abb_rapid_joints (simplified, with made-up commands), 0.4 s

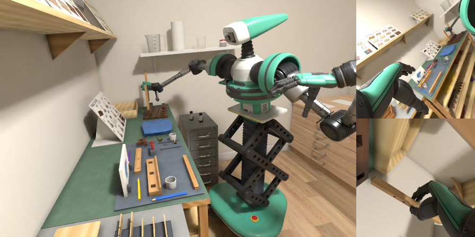R joints 48 93 -69 71 -7 -54 35, 353 -883 984, -35 -93 -4, 93 -36 2, 12, tips 15 33 124, 23 60 126, 6 60 125, -10 42 57, -21 38 54. L joints -4 49 69 109 122 -107 -40, 291 432 1110, 28 -40 -87, -49 72 -49, 96, tips 15 12 123, 21 -106 124, 4 -106 125, -13 -107 122, -28 -104 102. Torso joints 230. Base. Camera 865 849 1315, -39 -86 -34, -90 44 -8
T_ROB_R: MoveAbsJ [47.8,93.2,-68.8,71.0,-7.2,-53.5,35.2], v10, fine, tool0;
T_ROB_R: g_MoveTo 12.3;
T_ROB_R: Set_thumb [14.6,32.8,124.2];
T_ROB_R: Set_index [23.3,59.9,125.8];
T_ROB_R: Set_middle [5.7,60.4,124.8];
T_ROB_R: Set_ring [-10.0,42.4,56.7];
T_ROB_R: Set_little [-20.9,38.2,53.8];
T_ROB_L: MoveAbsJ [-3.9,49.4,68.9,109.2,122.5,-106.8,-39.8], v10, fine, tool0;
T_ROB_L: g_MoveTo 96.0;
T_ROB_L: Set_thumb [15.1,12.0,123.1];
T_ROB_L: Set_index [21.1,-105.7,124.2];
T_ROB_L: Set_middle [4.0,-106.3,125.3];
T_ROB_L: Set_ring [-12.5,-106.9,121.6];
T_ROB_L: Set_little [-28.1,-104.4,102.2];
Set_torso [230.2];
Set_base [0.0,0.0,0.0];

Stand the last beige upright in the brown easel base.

T_ROB_R: MoveAbsJ [47.2,91.8,-69.3,69.7,-9.2,-54.3,36.8], v20, fine, tool0;
T_ROB_R: g_MoveTo 0.4;
T_ROB_R: Set_thumb [17.6,57.7,114.9];
T_ROB_R: Set_index [21.0,46.4,121.0];
T_ROB_R: Set_middle [5.2,49.5,120.0];
T_ROB_R: Set_ring [-10.3,42.3,56.0];
T_ROB_R: Set_little [-20.3,38.2,54.2];
